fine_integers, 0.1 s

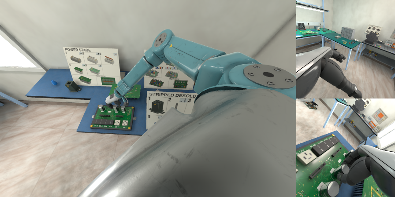R 488 -114 848, 0 1 -100, 66 75 1, 22, tips 15 27 124, 21 65 126, 4 64 124. L 421 297 1185, 76 11 -64, 15 -99 0, 96, tips 15 12 123, 21 -106 124, 4 -106 125. Base. Head -44 56. Camera 90 -49 1448, 40 -38 -83, -69 -72 0
48760,-11403,84834,-10974,-29372,-189,2227,1496,2734,12388,2062,6498,12553,383,6425,12440,42061,29679,118458,-27866,-2037,-12977,9600,1516,1197,12310,2121,-10563,12425,408,-10617,12530,0,0,0,-7620,9794

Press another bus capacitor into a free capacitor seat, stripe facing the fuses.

48762,-11403,84434,-10982,-29380,-197,760,1596,4634,11788,1990,4994,12053,426,5938,12253,42055,29683,118465,-27865,-2038,-12980,9600,1513,1192,12311,2123,-10561,12426,408,-10614,12531,-8,-3,-1,-7615,9792
